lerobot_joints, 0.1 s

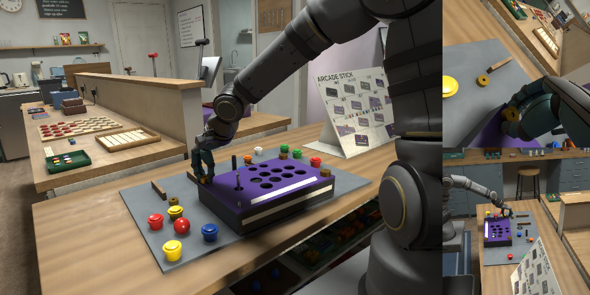R joints 35 12 50 118 -35 20 34, 503 105 78, -2 0 -100, 99 12 -2, 18, tips 11 23 104, 20 54 105, 5 54 104. Torso joints 447. Base. Camera -64 377 358, 83 -47 -31, -51 -86 -6
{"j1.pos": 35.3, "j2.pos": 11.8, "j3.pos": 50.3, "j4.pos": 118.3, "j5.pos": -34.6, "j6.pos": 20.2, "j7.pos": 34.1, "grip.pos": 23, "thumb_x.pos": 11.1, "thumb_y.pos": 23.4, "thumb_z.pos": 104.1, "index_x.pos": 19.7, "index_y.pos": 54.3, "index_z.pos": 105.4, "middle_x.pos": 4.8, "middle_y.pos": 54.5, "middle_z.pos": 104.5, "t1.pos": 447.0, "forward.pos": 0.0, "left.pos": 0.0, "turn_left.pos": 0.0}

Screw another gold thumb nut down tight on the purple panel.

{"j1.pos": 13.6, "j2.pos": 11.8, "j3.pos": 35.5, "j4.pos": 115.5, "j5.pos": -53.7, "j6.pos": 35.7, "j7.pos": 77.8, "grip.pos": 4, "thumb_x.pos": 13.7, "thumb_y.pos": 33.2, "thumb_z.pos": 102.1, "index_x.pos": 18.8, "index_y.pos": 49.6, "index_z.pos": 104.2, "middle_x.pos": 5.5, "middle_y.pos": 50.3, "middle_z.pos": 104.0, "t1.pos": 446.8, "forward.pos": -0.2, "left.pos": 0.2, "turn_left.pos": 0.0}
